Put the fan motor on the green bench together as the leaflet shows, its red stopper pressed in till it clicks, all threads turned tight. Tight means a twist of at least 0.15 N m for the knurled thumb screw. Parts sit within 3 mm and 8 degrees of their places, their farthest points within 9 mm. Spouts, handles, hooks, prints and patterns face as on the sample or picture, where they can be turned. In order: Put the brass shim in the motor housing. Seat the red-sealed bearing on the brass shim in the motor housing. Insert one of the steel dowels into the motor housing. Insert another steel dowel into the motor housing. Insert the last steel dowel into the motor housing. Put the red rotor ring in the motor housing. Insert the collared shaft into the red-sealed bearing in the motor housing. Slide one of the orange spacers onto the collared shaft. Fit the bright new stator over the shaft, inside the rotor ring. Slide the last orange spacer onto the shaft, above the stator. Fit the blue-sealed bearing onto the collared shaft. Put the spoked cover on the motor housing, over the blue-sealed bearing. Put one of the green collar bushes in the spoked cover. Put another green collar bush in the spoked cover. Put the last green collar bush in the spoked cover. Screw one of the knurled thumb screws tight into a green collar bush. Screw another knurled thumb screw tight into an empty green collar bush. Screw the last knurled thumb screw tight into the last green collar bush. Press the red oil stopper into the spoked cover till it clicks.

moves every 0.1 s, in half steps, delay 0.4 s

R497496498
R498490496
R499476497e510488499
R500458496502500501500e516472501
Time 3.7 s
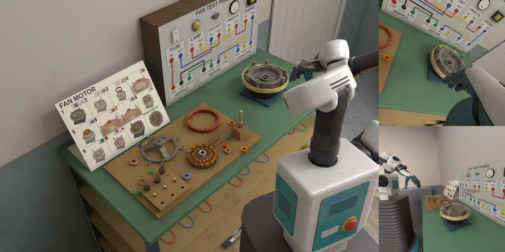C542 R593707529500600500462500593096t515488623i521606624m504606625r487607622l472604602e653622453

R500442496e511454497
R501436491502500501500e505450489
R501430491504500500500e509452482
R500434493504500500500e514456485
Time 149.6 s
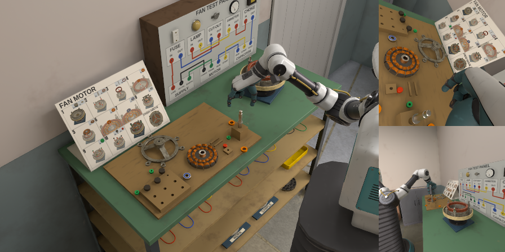C542 R540729535495600499400495494047t515505624i515590625m506544574r490540566l479539559e630724514

Rt500498500i500498500
Rt500504499i500493499m500500499r500500499l500500499
Rt500503500i500497500m500500499r500500501l500499500
Rm500499500
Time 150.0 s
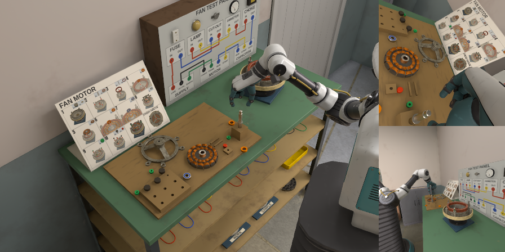C542 R540729535495600499400495494024t515520625i515575626m506544574r490540566l479539559e630723514

Rt500501500i500499500m500500501r500500501l500500501
Rt500508498i501491498m500500499r500500498l500501499
Rt500501500i500499500m500501500r500500499l501500500
hold
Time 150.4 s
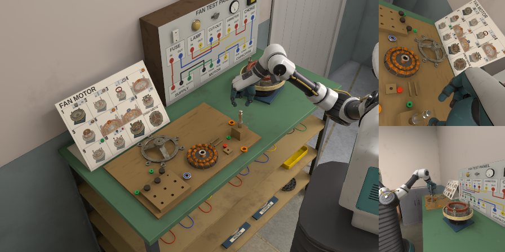C542 R540729535495600499400495494017t515524624i515568625m506544574r490540566l479539559e630723514

Ri499504501m500500501r500500501l500500501
hold
hold
hold
R502508497
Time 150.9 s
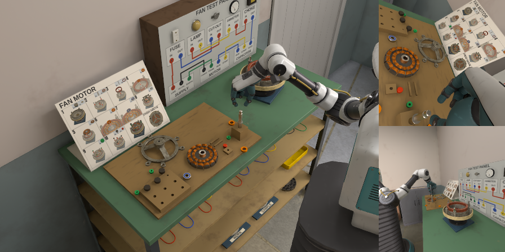C542 R540729535495600499400495494011t515528624i516565625m506544574r490540565l479539559e630723514

R504520498502500501500
R504528498
R502530497
R500530496
R500530496501502498500
R499526497
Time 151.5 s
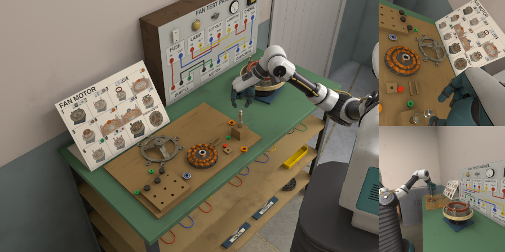C542 R541731535495600500400495494015t515526624i515567626m506544574r490540566l478539560e631724514

R501520498
R501510498
hold
hold
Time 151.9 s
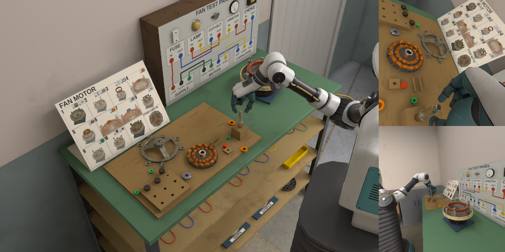C542 R541738535495600500400495494015t515526624i515567626m506544574r490540566l478539560e633727511

Rt500506500i500494500
hold
Rt499506500i500494500
Rt500505500i501494500
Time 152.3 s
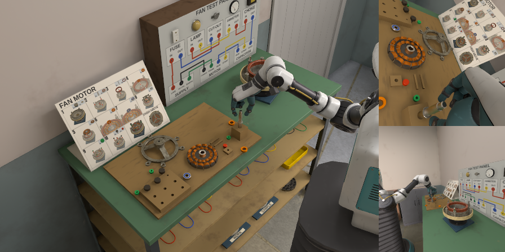C542 R541741535495600500400495495015t515526624i515567626m506544574r490540566l478539560e633728510

Rt500504500i501494500
Rt500505500
Rt500504499i500495498r500500499
Rt501508497i501491496m500500497r500500497l501500498
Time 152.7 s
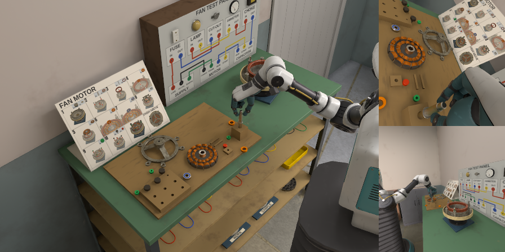C542 R541741535495600500400495495005t515532624i515561626m506544574r490540566l478539560e633728510

Rt501511496i502487495
Ri502488496m500500497r500500497l501500497
Rt501512496m500500497r500500497
Rm500500497r500500497l501500497
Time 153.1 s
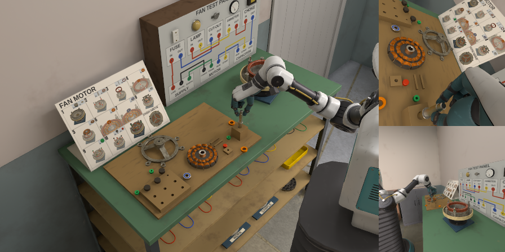C542 R541741535495600500400495495003t515533625i516559626m506544574r490540566l478539560e633728510

Rm500500497r500500497
hold
R500490496m500500497r500501497l500500498
R500478496
